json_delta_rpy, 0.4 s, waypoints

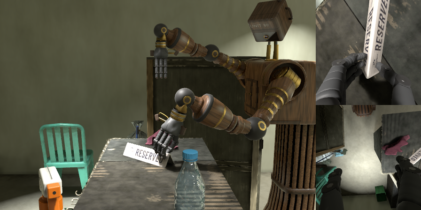R 664 40 1308, 0 0 -100, 0 100 0, 126, tips 0 -75 145, 23 74 147, 0 74 147, -23 74 147. L 664 536 1031, 34 -3 -94, -62 -76 -20, 27, tips 0 27 144, 23 -15 146, 0 -18 147, -23 -21 146. Camera 701 1697 1413, -1 -99 -16, -100 1 -1

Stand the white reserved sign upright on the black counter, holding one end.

{"right": {"position": {"x": 1.9, "y": -2.5, "z": -0.4}, "rotation": {"roll": 0.0, "pitch": 0.1, "yaw": 0.0}}, "left": {"position": {"x": 3.9, "y": -2.3, "z": 34.9}, "grip": 0.40, "thumb": {"thumb_x": 0.0, "thumb_y": 8.2, "thumb_z": 0.0}, "index": {"index_x": 0.0, "index_y": -18.0, "index_z": 0.0}, "middle": {"middle_x": 0.0, "middle_y": -15.0, "middle_z": 0.0}, "ring": {"ring_x": 0.0, "ring_y": -11.0, "ring_z": 0.0}}}
